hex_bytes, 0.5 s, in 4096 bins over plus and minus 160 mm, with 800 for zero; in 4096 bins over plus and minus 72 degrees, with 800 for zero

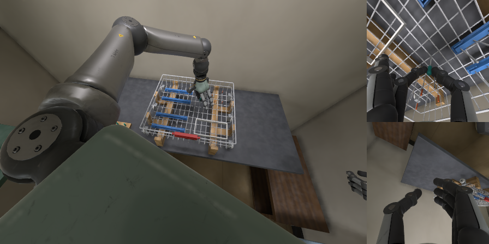R 614 467 61, -13 77 63, -91 16 -38, 25, tips 0 -22 145, 23 20 147, 0 21 146, -23 20 147. L 108 581 536, 11 99 -4, -56 10 82, 6, tips 0 16 144, 23 -85 142, 0 -8 147, -23 -78 145. Base. Camera 733, 0 85 53, 100 0 0

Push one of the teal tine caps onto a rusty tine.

800800800800800800CD3800800800800800800800800800800800800800800800800800800CAD80088E80F8007A87BC80076A805800747796800800800
